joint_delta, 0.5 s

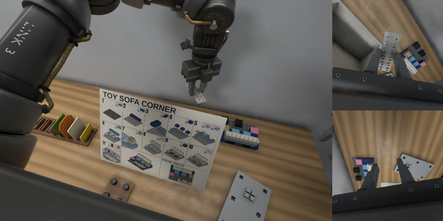R joints 126 53 -123 127 -75 15 57, 420 -359 242, 0 0 -100, -97 -22 0, 42. L joints 114 -1 -113 84 -69 26 29, 539 20 244, 0 0 -100, 57 -82 0, 31. Torso joints 716. Base. Head 15 52. Camera 123 19 644, 60 16 -79, 26 -97 0

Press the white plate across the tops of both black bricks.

R501505499500500499496500 L500496500498499501501469 B500500475
